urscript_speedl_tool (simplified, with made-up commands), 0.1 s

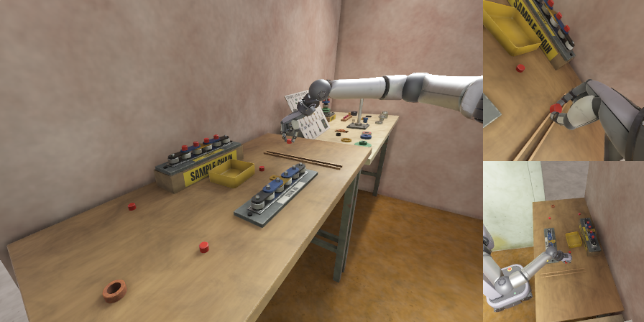R 168 245 801, 0 100 1, -85 0 53, 7, tips 12 25 104, 14 51 105, 6 37 53, -8 35 47. Base. Camera 340, -2 38 93, 100 6 0

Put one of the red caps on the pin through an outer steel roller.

speedl(in_tool([0.202, -0.088, 0.002, 0.03, 0.00, -0.14]), a=5)
rq_move(255)
set_thumb([0.000, 0.000, 0.000])
set_index([0.000, 0.000, 0.000])
set_middle([0.000, 0.000, 0.000])
set_ring([0.000, 0.000, 0.000])
set_base([0.000, 0.000, 0.00])
